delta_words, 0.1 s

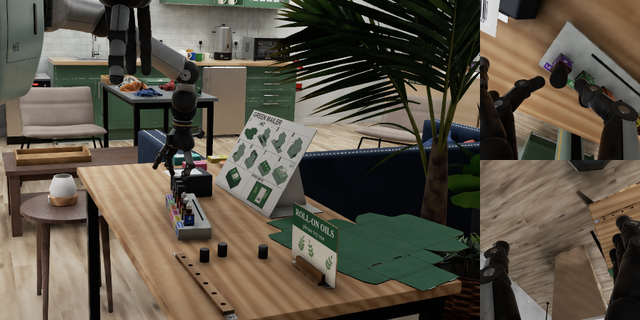R -162 67 855, 0 100 0, -5 0 100, 126, tips 0 -75 145, 23 74 147, 0 74 147, -23 74 147. L -175 457 1772, -8 99 8, 70 11 -70, 36, tips 0 27 145, 23 -87 141, 0 -27 146, -23 -86 141. Base. Camera 566, 1 22 97, 100 -3 0

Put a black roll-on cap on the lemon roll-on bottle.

R right 0 tipaway 0t500500500i500500500m500500500r500500500 L right 12 up 14 near 31 ccw 11 open 14t500508500i500487491m500493500r500487491 B500500500
